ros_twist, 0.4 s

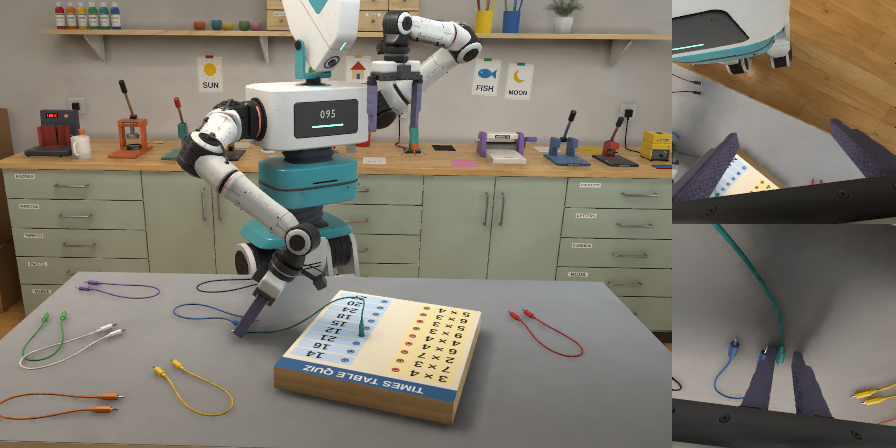R 432 -390 19, -36 -41 -84, 75 -66 0, 23. L 276 129 413, 0 0 -100, 0 100 0, 128. Base. Camera 1597 -873 660, -81 50 -30, 53 85 1

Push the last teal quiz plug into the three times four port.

right_twist: {linear: {x: 0.000, y: 0.000, z: -0.001}, angular: {x: -0.01, y: 0.00, z: 0.02}}
right_gripper: {position: 0.000}
left_twist: {linear: {x: 0.000, y: 0.000, z: 0.000}, angular: {x: 0.00, y: 0.00, z: 0.00}}
left_gripper: {position: 0.128}
cmd_vel: {linear: {x: 0.000, y: 0.000}, angular: {z: 0.000}}
